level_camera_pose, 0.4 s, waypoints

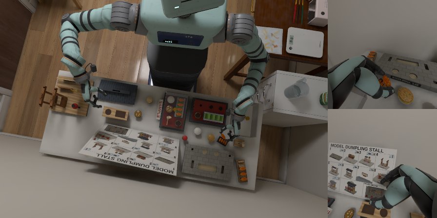R -272 938 170, 62 74 -24, -36 0 -93, 26, tips 13 12 104, 12 66 105, 5 36 62. L 308 1107 16, -60 71 -37, -53 0 85, 21, tips 13 -17 104, 13 -62 105, 5 -37 61. Base. Camera 1184, 0 99 14, 100 0 0
R432735292562574476464500407026t500500500i500500500m500500500 L577777254440571463447500585021t500500500i500500500m500500500 B500500500

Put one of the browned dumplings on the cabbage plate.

L567777268430571492488500599019t500499500i500501500
